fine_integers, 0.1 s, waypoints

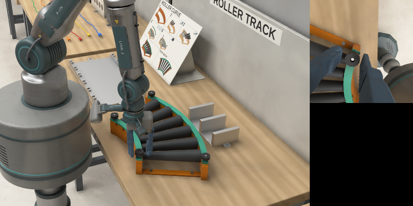R 167 -321 937, 0 0 -100, -81 59 0, 41. Base. Camera -534 -1235 1838, 56 65 -52, 77 -64 3
16716,-32084,93731,-14283,27931,9,4061,0,0,0

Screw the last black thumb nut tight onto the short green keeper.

16646,-32964,93662,-20703,23605,77,4061,-8,-105,-1
